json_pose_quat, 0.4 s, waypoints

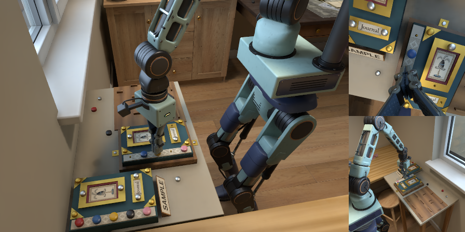R 450 202 66, 1 0 -100, 48 -88 0, 0. Base. Camera 509 729 632, -16 -75 -65, -98 21 0
{"arm": {"position": [0.450, 0.202, 0.066], "rotation": [0.001, 0.968, 0.250, 0.005], "gripper": 0.000}, "base": [0.000, 0.000, 0.000]}

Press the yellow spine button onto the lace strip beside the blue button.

{"arm": {"position": [0.449, 0.202, 0.071], "rotation": [0.002, 0.968, 0.250, 0.001]}}
